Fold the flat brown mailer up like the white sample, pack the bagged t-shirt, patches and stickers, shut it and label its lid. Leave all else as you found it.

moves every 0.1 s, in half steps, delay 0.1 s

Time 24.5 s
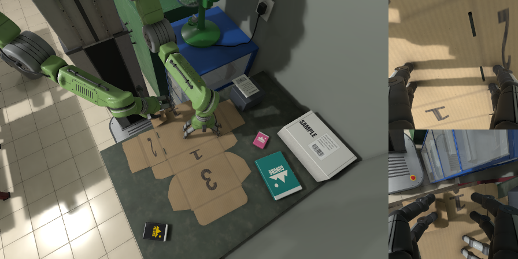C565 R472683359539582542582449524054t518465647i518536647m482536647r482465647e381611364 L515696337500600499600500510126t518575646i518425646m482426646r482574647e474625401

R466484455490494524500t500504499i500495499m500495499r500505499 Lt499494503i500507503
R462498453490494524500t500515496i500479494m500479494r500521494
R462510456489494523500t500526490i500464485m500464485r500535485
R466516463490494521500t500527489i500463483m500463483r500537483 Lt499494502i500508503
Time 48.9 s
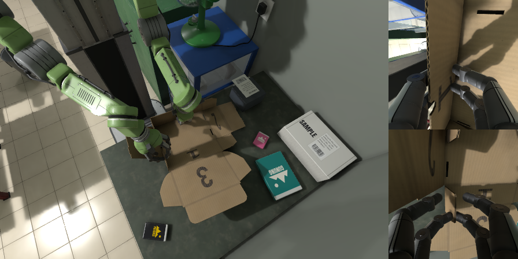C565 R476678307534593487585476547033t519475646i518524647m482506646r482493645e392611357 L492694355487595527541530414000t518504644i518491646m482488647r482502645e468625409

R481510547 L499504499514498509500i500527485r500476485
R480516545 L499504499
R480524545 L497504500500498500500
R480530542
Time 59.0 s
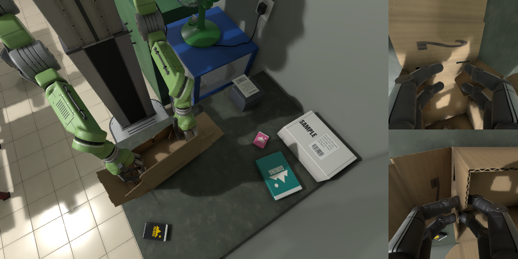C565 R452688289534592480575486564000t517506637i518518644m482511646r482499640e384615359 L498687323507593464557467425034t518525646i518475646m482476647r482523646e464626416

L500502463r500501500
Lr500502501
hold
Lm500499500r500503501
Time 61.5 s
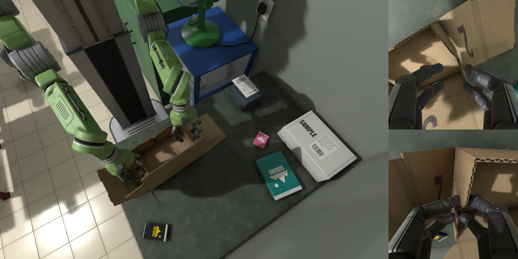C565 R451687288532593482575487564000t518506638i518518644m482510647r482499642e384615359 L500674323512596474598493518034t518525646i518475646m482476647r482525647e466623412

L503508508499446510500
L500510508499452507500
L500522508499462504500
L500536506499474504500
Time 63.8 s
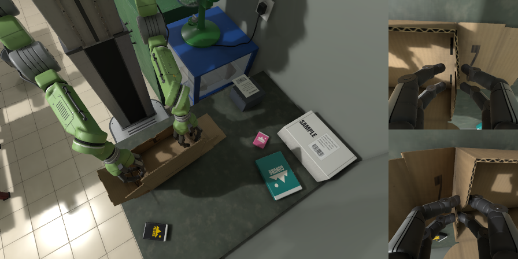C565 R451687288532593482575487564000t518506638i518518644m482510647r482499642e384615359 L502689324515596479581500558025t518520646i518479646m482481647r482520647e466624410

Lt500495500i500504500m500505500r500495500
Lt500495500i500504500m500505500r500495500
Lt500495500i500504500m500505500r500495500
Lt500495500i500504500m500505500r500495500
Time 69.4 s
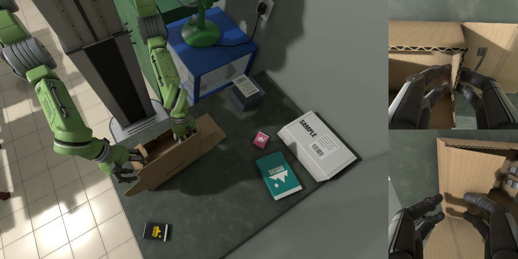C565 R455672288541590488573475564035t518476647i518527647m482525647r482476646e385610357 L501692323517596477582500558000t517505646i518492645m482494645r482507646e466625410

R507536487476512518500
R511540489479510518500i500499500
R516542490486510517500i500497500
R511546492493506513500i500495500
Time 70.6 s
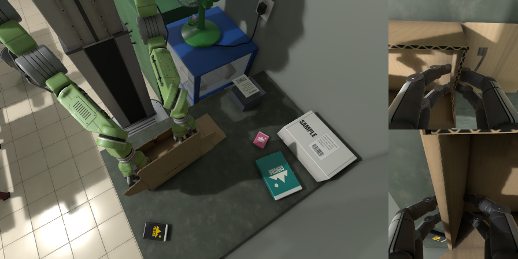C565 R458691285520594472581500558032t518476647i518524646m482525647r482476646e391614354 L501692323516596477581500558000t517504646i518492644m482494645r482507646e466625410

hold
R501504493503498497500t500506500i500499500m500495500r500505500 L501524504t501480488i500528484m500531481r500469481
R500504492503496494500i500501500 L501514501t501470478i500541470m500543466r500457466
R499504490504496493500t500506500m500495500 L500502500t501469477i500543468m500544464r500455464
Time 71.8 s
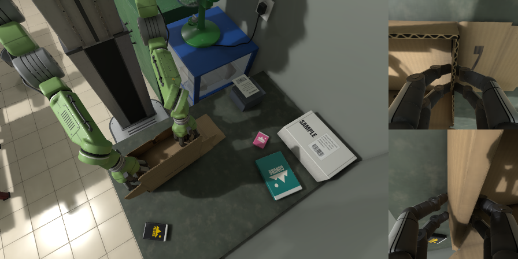C565 R457692283538591483575480563026t518484646i518526647m482522647r482485647e388615353 L501691323516596479582500558000t518504645i518492644m482495645r482507645e467625409

R496516501507488473500t500535478i500452470m500452467r500545465
R496520501507488470500t500527482i500464477m500460472r500537471
R496518501506488472500t501525484i500463477r500537472
R497518506503490480500
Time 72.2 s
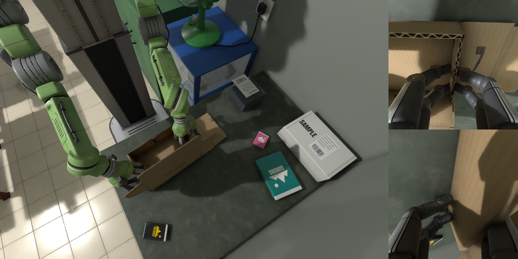C565 R456693283554583491566465567003t518495642i518514643m482513644r482493643e387617353 L501690323516596478582500558000t518504645i518492644m482495645r482507645e467625409

Rt500526483m500460471r500538471
hold
R497518506
R497520506t500524485i500466480m500462474r500535474
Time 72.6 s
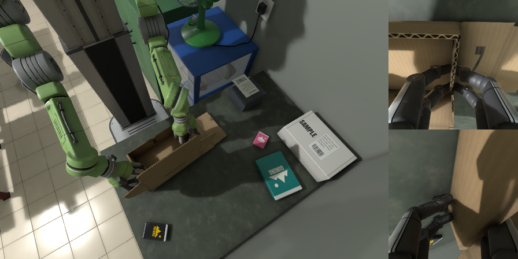C565 R456693283555583491565464567003t518495642i518514642m482513645r482493643e387617352 L501690323516596478582500558000t518503645i518492644m482495645r482507645e467624409

R497522506t500518490i500473487m500469482r500528482
R497526506t500513494i500481492m500477488r500521488
R497530506t500507498i500489497m500485493r500513494
R497534506t500505499i500493498m500488495r500509496
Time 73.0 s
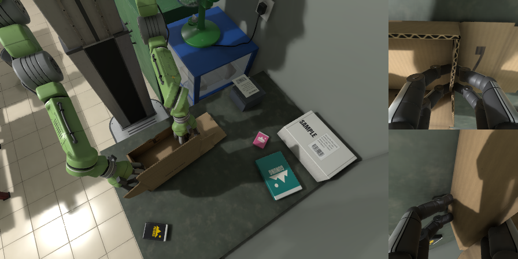C565 R456693282555583491565464567005t518495643i518515643m482514645r482493643e387617352 L501690323516596478582500558000t518503645i518492644m482495645r482507645e467624409

Rt500503500i500495500m500491496r500506498
Rt500501500i500496500m500493497r500504498
Rt500500501i500496501m500494498r500502500
Ri500496500m500495498r500501500
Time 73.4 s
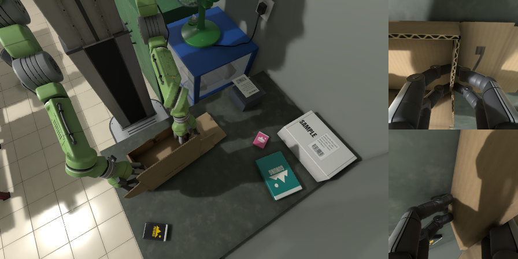C565 R456694282556582491564463567011t518494643i518521644m482515645r482493643e387617351 L501690324516596478582500558000t518504645i518492644m482495645r482507645e467625409

Rt500500502i500495500m500496499r500501500
hold
R496536507t500502501i500490499m500494498r500503500 L499506496
R496540507r500503499
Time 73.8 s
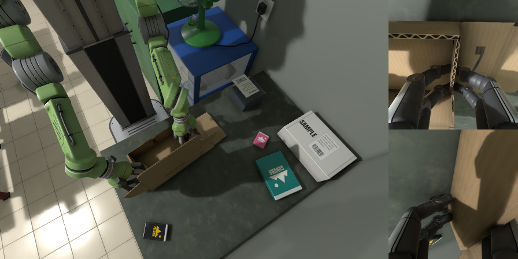C565 R456694282557582492564462567015t518493643i518525645m482516646r482492643e387618351 L501690324516596478582500558000t518504645i518492644m482495645r482507645e467625409

R496544507t500501501i500490499
R497548508t500500501i500491499m500494498r500501500
R497548508t500499501i500492499m500495498
R497548508501492490500r500500501
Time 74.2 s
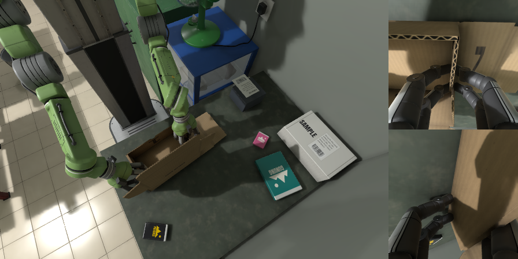C565 R456694282557582491564463567015t518494643i518526645m482516645r482493643e387618351 L501690324516596478581500558000t518503645i518492644m482495645r482507645e467624409

Rt500500502i500488499m500493498r500502500
Rt500503501i500482497m500489496r500507498
Rt500505500i500479496m500486495r500510496
Rt500507497i500474493m500481491r500514493
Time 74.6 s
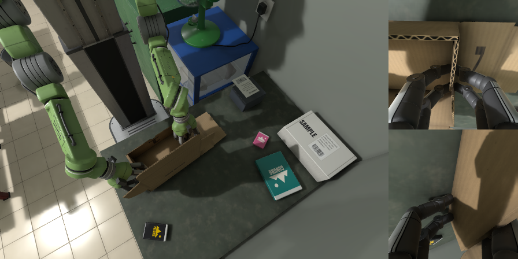C565 R456694282557582491564462567015t518495642i518527645m482516645r482494643e387618350 L501690324516596478581500558000t518503645i518492644m482495645r482507645e467625409

R499542510t500517491i500462484m500467481r500527483
R499538510t500525484i500455475m500458470r500536472
R497534508i500460478m500458470r500537471
R497530508
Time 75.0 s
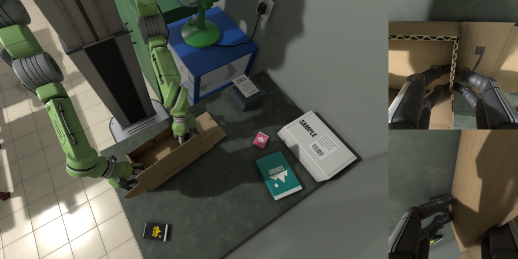C565 R456694282556582490565464567004t518495642i518516641m482514645r482494643e387618351 L501690324516596478581500558000t518503645i518492644m482495645r482507645e467625409

Ri500463480
hold
hold
R497530508
Rt500520489i500471486m500467480r500530480
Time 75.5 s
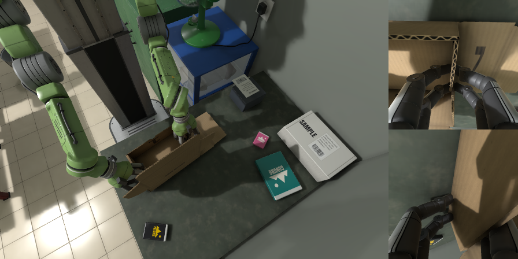C565 R456694282556583490565464567004t518495642i518515641m482514645r482493643e387618351 L501690324516596478581500558000t518503645i518492644m482495645r482507645e467625409

R497534508t500507497i500489497m500488495r500511495
R497538508t500501500i500499500m500499500r500501500
R497542508t500501500i500499500m500499500
R497546508t500501500r500501500 Lt500470479i501543467m501544463r501455463
Rt500493504i500501504r500498502
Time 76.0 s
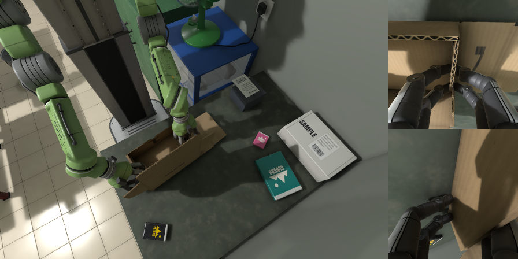C565 R456694282557582491564463567012t518495642i518522642m482516646r482493644e387618351 L501690324516596478581500558000t518504645i518492644m482495645r482507645e467624409

Rt500497503i500492502m500491497r500504499
Rt500496503i500492501m500492498r500503500
Rm500493498
R496542510500492494500 Lt500477485i501535477m501536474r501463474
R497532511496498501500 L500504494t500492496i500513495m500514494r500486494
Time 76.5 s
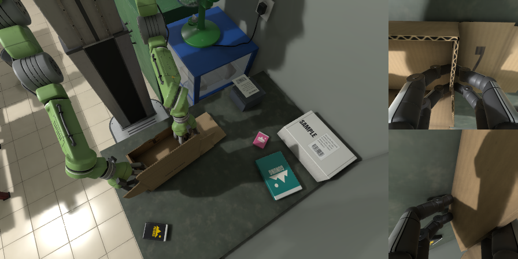C565 R456694282558581491564462567018t518494641i518528645m482515646r482492645e387618350 L501690324516596478581500558000t517504645i518492644m482495645r482507645e467625409

R500518511489502508500 L500500494t500501500i500500501m500500501r500500501
R501504510484504513500 L500494494t500501500i500499500m500499500r500501500
R501494510484506516500t501497502i500494499m500492497r500505498 L499486496t500501499i500498499m500499499r500501499
R501492507489506508500t501499501m500491496r500507497 L497466500t500501499i500498499m500499499r500501499
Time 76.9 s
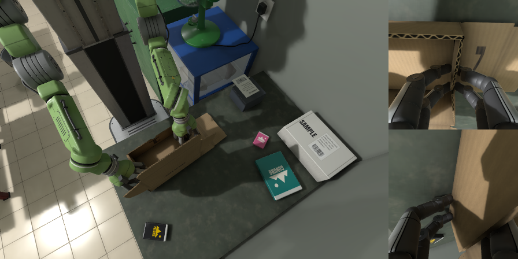C565 R456694282550585485569472567010t518494642i518520645m482515646r482492645e386617354 L501690323516596479582500558000t517507646i518490646m482493647r482509647e467625409

R500494506493502501500t500501500i500495498m500490496r500508496 L499442504500500503500t500506499i500494500m500494499r500505499
R499496504i500495498m500489496r500509495 L510428516500498508500t501514500i500487501m500486500r500512500
Rt500503499i500494498m500489496r500511495 L527430530499500516500t501518501i500482501m500482500r500517500
Rt500504499i500495499m500486495r500511495 L549448550489504523500t501519501i500480501m500480501r500519501
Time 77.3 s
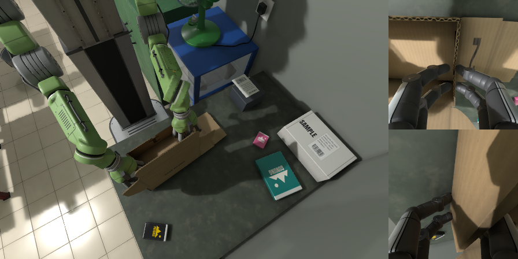C565 R456693283546587479572478566007t518492643i518516643m482514645r482492645e385617357 L501679324513597478581502558012t518513645i518485645m482488646r482513646e467623409

Rt500505498i500494498m500485493r500512494 L566464564476508530500t500518501i500480501m500481501r500519501
Rt500505498i500492498m500484493r500513494 L573476574469510534500t500516501i500483501m500483501r500516501
R500500503501500499500t500506497i500491497m500483492r500515493 L575484575467512532500i500490500m500489500r500511500
R497500500506498492500i500490496m500482491r500516492 L573502574467512530500i500497500
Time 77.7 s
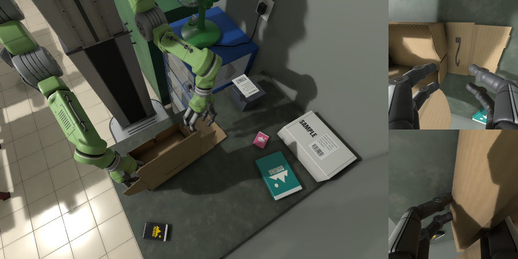C565 R457693283546586479571478567006t518493643i518515644m482513645r482492645e385617357 L514670335492593464581528552058t518536647i518462647m482465647r482535647e466621413

R494500497511496486500t500508497i500489496m500480491r500517492 L568520565469510525500
R494500497513494482500t500508496 L547544547479508518500
R494500497514494480500t500509495i500487494m500478489r500519490 L524564527487504510500
R494500497514494480500t500510495i500485494m500476488r500520490 L506572509
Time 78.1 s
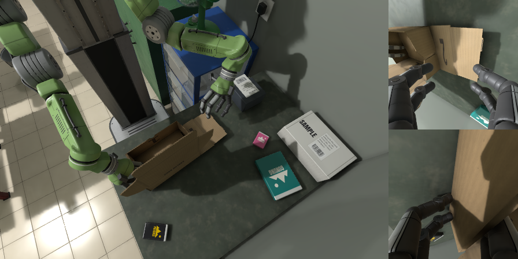C565 R456693283554583486567468567005t518493643i518515644m482513645r482493644e385617355 L527673348471579446577553536067t518541647i518458647m482459647r482541647e474622411

R493500499513494482500t500510495i500484493m500475487r500520489 L493568499500500500500
R493498499507498487500t500511494i500483492m500474486r500521488 L479548490
R497498500503500497500t500512493i500482491m500473485r500522487 L469526480
R501498504491508514500t500513493m500471484r500523487 L462510476
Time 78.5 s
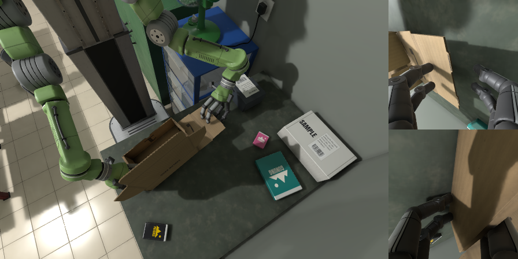C565 R456693282563577494560455566005t518493643i518514644m482513645r482493644e386618352 L527687348468577445576555534066t518541647i518459647m482459647r482541647e476624411

R504498507479516530500t500514493i500481491r500524487 L463502477
R504498510473520538500 L477498486
R507496510472520540500 L490494496
R508498509472520540500 L489470491
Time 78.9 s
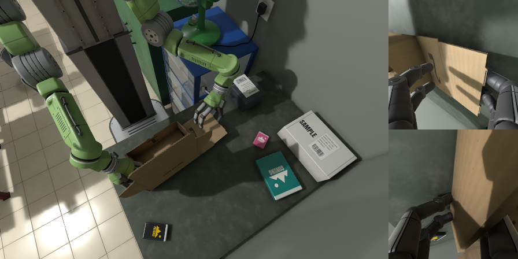C565 R456693283547586479573476564004t518494643i518514643m482513645r482493645e385617357 L520688344469578445576555535067t518541647i518459647m482459647r482541647e471625412

R508498506472520540500t500514492i500483492m500473485r500526485 L477444483
R507500504470520538500 L469432477e480496508
R507500504472520537500t500516490i500486494m500475486r500527483 L463434474e480496508
R504498504482514524500i500487496m500477488r500529482 L458438472r500497500e483494508
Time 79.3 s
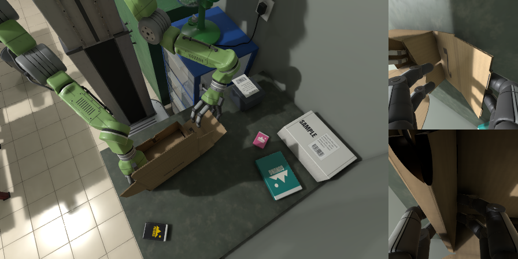C565 R457693283516588456584511554004t518491644i518511641m482510644r482491646e389616357 L516679340470578445576554535067t518541647i518459647m482459647r482543647e468624413

Rt500518490i500489497m500478489r500530481 L455444469e486492508
L451452464r500495500
L445458462
L439470459r500495500
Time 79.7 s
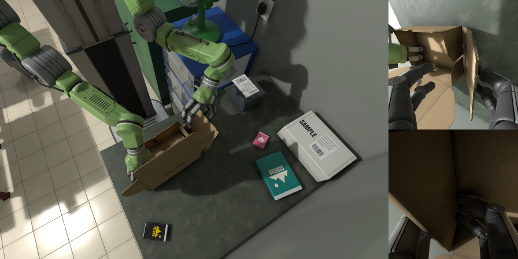C565 R457693283504586449585524547003t519491645i518510641m482509643r482490647e393616356 L507667333470578445576554535067t518541647i518459647m482459647r482543647e465622415

Rt500518489i500490497m500479489r500530480 L439480456
L439490456t500499499
L441498457r500499500
L452506466r500502500
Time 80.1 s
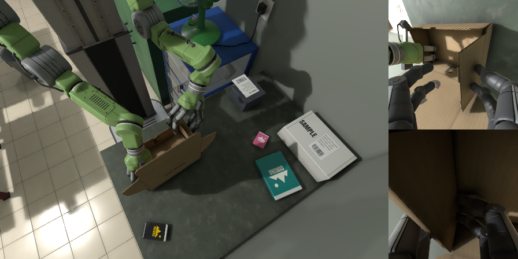C565 R457693283504586449585524547003t519491644i518511641m482510643r482491646e393616356 L494662324470578445576554535068t518542647i518459647m482459647r482539647e463622417

Ri500491498 L463508474t500496500
L479506487t500494500
Lt500494500
Lt500495500
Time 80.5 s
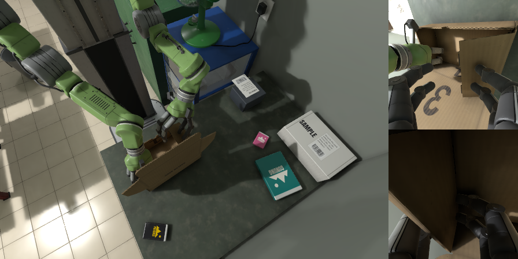C565 R457693283504586449585524547003t519491644i518510641m482510643r482491646e393616356 L486663318470578445577554535069t518543646i518459647m482459647r482540647e463622417

Rt500519489i500492499m500479490r500531480 L499500501
R500498503500498497500 L501498504t500495500i500503500m500503500r500497500
R499500501509492486500 L524490521t500492500i500508500m500508500r500492500
R494500500518486476500 L549478538500500500500t500488500i500512500m500512500r500488500
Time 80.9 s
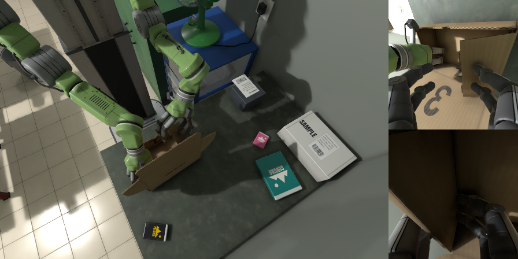C565 R457693283505586449584524548003t519491644i518511641m482510643r482491646e393616356 L486663319469578445576554535065t518540646i518459647m482460647r482540647e463622417

R493500499521482470500 L565468548504498499500t500488500i500512500m500512500r500488500
R493500499518482470500m500477488r500530479 L573460551507498499500t500497500i500504500m500503500r500497500
R496500499510490482500 L578456553510498499500t500496499i500508498m500507498r500493498
R499500499i500488496m500475486r500529480 L575458550510498499500t500494499i500510498m500510498r500490498
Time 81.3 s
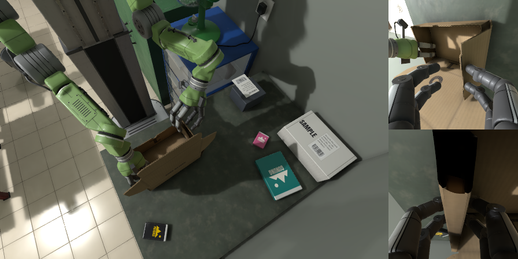C565 R457693283527589464580499560003t519493644i518513643m482512645r482492645e387616358 L499657328470579447576553537041t518528646i518470647m482471647r482529647e465620415

L547474533t500492498i500511497m500511497r500488497
L517490514503500500500t500493499i500509498m500510498r500490498
R499498501499500499500 Lt500501502i500497502m500497502r500503502
L499498501t500503502
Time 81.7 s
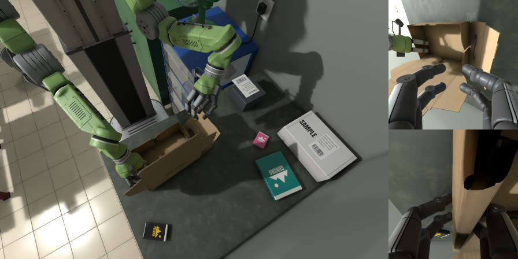C565 R457694283530589466579497561003t519494643i518513643m482512645r482493645e386616358 L510651334471581450576552539025t518521645i518481644m482481644r482518644e468618412

hold
L504502504
L538516518
L571530534500502500500
